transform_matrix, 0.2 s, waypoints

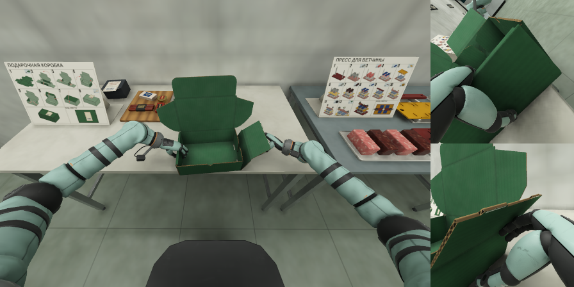R 518 -163 869, -9 86 -50, 91 27 31, 62, tips 13 2 105, 18 77 105, 4 77 105. L 497 151 821, 4 -17 -99, -9 98 -17, 9, tips 13 -30 103, 17 -51 105, 4 -52 104. Base. Head 0 43. Camera 144 -1 1348, 63 0 -78, 0 -100 0
right matrix: -0.402 0.911 -0.090 0.518 0.428 0.274 0.861 -0.163 0.809 0.308 -0.500 0.869; gripper: 0.062; thumb: 0.013 0.002 0.105; index: 0.018 0.077 0.105; middle: 0.004 0.077 0.105
left matrix: -0.995 -0.088 0.035 0.497 -0.093 0.982 -0.167 0.151 -0.020 -0.170 -0.985 0.821; gripper: 0.009; thumb: 0.013 -0.030 0.103; index: 0.017 -0.051 0.105; middle: 0.004 -0.052 0.104
base: 0.000 0.000 0.000
head: -0.002 0.749

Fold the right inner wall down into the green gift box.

right matrix: -0.570 0.820 -0.052 0.526 0.440 0.358 0.824 -0.147 0.694 0.447 -0.565 0.886; gripper: 0.064; middle: 0.004 0.078 0.105
left matrix: -0.996 -0.089 0.026 0.497 -0.092 0.983 -0.157 0.151 -0.012 -0.159 -0.987 0.807; gripper: 0.012; thumb: 0.013 -0.029 0.103; index: 0.017 -0.053 0.105; middle: 0.004 -0.054 0.104
